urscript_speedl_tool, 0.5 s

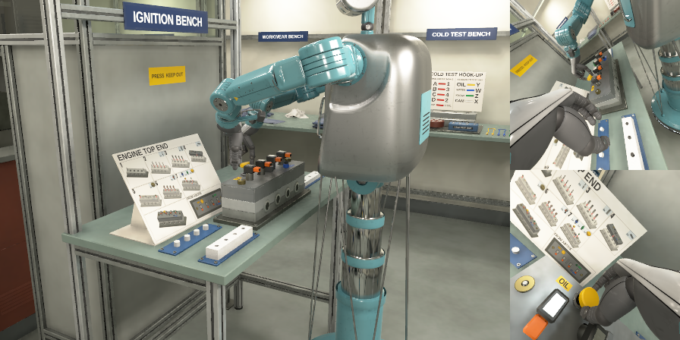R -34 390 1624, 21 97 -12, -86 24 46, 20, tips 15 23 124, 15 72 125, 7 45 63. L -55 307 1274, 0 100 0, 3 0 -100, 32, tips 16 -23 124, 24 -70 125, 6 -70 125. Base. Camera 572, 0 25 97, 100 0 0

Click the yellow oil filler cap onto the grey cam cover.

speedl(in_tool([0.004, 0.014, 0.023, -0.01, 0.01, 0.01]), a=5) # right
rq_move(242) # right
set_thumb([-0.002, 0.000, 0.000]) # right
set_index([0.000, 0.000, 0.000]) # right
set_middle([0.000, 0.000, 0.000]) # right
speedl(in_tool([0.000, 0.000, 0.000, 0.00, 0.00, 0.00]), a=5) # left
rq_move(170) # left
set_thumb([0.000, 0.000, 0.000]) # left
set_index([0.000, 0.000, 0.000]) # left
set_middle([0.000, 0.000, 0.000]) # left
set_base([0.000, 0.000, 0.000])
